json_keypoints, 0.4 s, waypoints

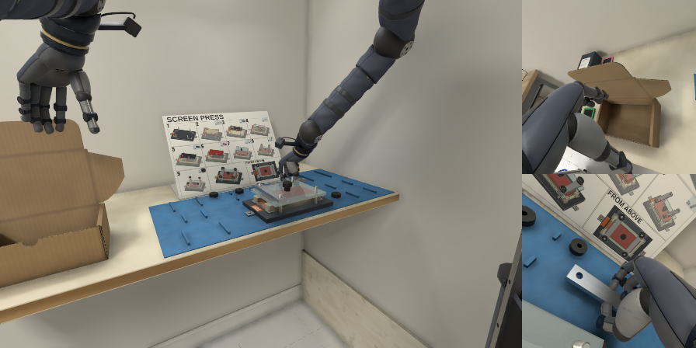R 384 -517 13, 0 0 -100, 81 -59 0, 10, tips 18 29 107, 18 64 108, 6 45 63, -10 42 56, -22 42 51. L 595 30 267, 0 0 -100, -100 0 0, 96, tips 15 12 123, 21 -106 124, 4 -106 125, -13 -107 122, -28 -104 102. Camera 82 308 301, 43 -86 -27, -90 -44 -3
{"right": {"points": [384.2, -517.2, 133.0, 371.6, -508.4, 13.0, 395.9, -526.1, 13.0], "thumb": [17.7, 29.1, 106.6], "index": [17.5, 63.6, 108.5], "middle": [6.4, 44.7, 62.6], "ring": [-9.6, 41.7, 56.4], "little": [-21.9, 41.7, 51.1]}, "left": {"points": [594.8, 30.1, 387.1, 536.8, 30.2, 267.2, 652.8, 30.3, 267.1], "thumb": [15.0, 12.0, 123.1], "index": [21.1, -105.6, 124.2], "middle": [4.0, -106.2, 125.3], "ring": [-12.6, -106.9, 121.5], "little": [-28.1, -104.4, 102.2]}}

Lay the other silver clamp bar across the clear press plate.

{"right": {"points": [383.9, -517.2, 176.5, 375.3, -511.2, 56.5, 391.5, -522.9, 56.4], "thumb": [18.4, 39.6, 101.7], "index": [19.9, 51.9, 102.5], "middle": [6.4, 44.8, 62.4], "ring": [-10.6, 43.7, 55.4], "little": [-21.4, 41.3, 51.1]}, "left": {"points": [594.8, 30.0, 387.1, 536.7, 30.1, 267.2, 652.7, 30.2, 267.1]}}
